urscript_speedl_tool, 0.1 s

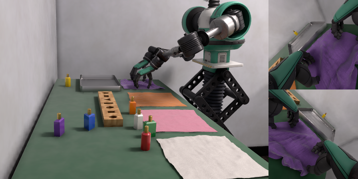R 50 354 1695, 1 100 -4, -92 -1 -40, 48, tips 14 15 125, 21 78 126, 4 78 126, -13 79 122, -28 80 109. L 70 355 1520, -1 100 4, 100 1 -7, 50, tips 14 -14 124, 21 -78 125, 4 -79 125, -13 -78 122, -28 -80 109. Base. Camera 370, 1 24 97, 100 -5 0

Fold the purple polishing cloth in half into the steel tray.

speedl(in_tool([0.000, 0.000, 0.000, 0.00, 0.00, 0.00]), a=5) # right
rq_move(154) # right
set_thumb([0.000, 0.000, 0.000]) # right
set_index([0.000, -0.018, 0.000]) # right
set_middle([0.000, -0.010, 0.000]) # right
set_ring([0.000, -0.013, 0.000]) # right
set_little([0.000, -0.014, 0.000]) # right
speedl(in_tool([0.000, 0.000, 0.000, 0.00, 0.00, 0.00]), a=5) # left
rq_move(175) # left
set_thumb([0.000, 0.000, 0.000]) # left
set_index([0.000, 0.000, 0.000]) # left
set_middle([0.000, 0.000, 0.000]) # left
set_ring([0.000, 0.018, 0.000]) # left
set_little([0.000, 0.014, 0.000]) # left
set_base([0.000, 0.000, 0.00])
